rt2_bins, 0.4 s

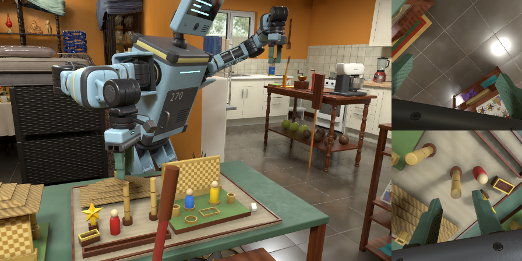R 367 -656 166, 0 0 -100, 31 -95 0, 40. L 468 251 448, 0 0 -100, 0 100 0, 110. Base. Camera 907 -1187 467, -50 83 -25, 85 52 2

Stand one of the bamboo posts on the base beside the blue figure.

0 128 128 123 128 128 128 161 128 128 128 128 128 128 0 128 128 128
